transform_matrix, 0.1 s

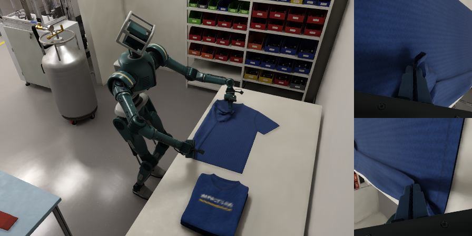R 528 -204 835, 0 68 -73, 27 -70 -66, 3. L 621 266 843, 27 -64 -72, -28 -76 58, 3. Base. Camera 1021 -1417 2156, -35 70 -63, 90 43 -3
right matrix: 0.964 0.266 0.002 0.528 0.192 -0.703 0.685 -0.204 0.183 -0.660 -0.729 0.835; gripper: 0.003
left matrix: 0.922 -0.278 0.269 0.621 -0.042 -0.764 -0.644 0.266 0.385 0.583 -0.716 0.843; gripper: 0.003
base: 0.000 0.000 0.000

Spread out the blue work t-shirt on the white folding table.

right matrix: 0.964 0.267 0.002 0.527 0.193 -0.702 0.685 -0.201 0.184 -0.660 -0.728 0.837; gripper: 0.016
left matrix: 0.922 -0.277 0.269 0.620 -0.042 -0.764 -0.644 0.263 0.384 0.582 -0.716 0.845; gripper: 0.016
